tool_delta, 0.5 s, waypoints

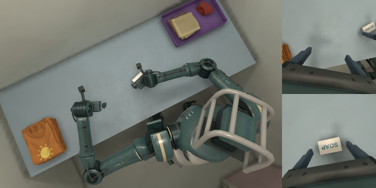R 0 1207 254, -26 94 24, 71 2 70, 108. L -239 1052 85, 0 99 16, 100 -1 3, 110. Base. Camera 2061, 0 99 13, 100 0 0

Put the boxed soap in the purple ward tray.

R493501528500500500500 L500500500 B500500500
